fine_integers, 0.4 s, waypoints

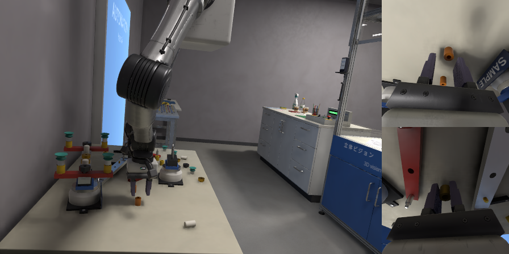R 207 -120 31, 0 0 -100, 98 -17 0, 19. L 163 180 49, 0 0 -100, 99 17 0, 37. Base. Camera 134 1086 439, -13 -98 -18, -99 11 10
20710,-11999,3143,24054,20197,4,1941,16318,17959,4886,20233,24020,-52,3718,0,0,0

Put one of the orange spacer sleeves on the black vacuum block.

20678,-12020,3110,23904,20305,-46,0,16605,18732,4486,20234,24012,-39,3718,8,-35,-4
